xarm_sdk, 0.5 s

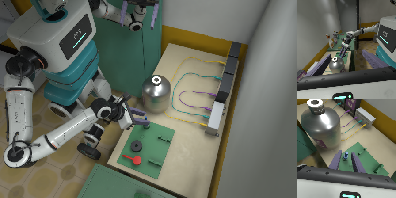R 497 -127 78, 45 45 -77, 70 -71 0, 40. L 347 165 346, 19 -93 -31, -98 -20 0, 128. Base. Camera 709 -528 927, -23 50 -83, 92 38 -3
right.set_servo_cartesian([497.4, -126.7, 78.4, -179.8, -39.4, 44.6])
right.set_gripper_position(263)
left.set_servo_cartesian([346.5, 164.6, 346.0, 179.5, -72.1, -77.8])
left.set_gripper_position(850)
base.move(0.0, 0.0, 0.0)

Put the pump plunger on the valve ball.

right.set_servo_cartesian([502.1, -122.3, 70.2, -179.9, -39.4, 44.6])
right.set_gripper_position(0)
left.set_servo_cartesian([346.4, 164.6, 346.0, 179.4, -72.1, -77.8])
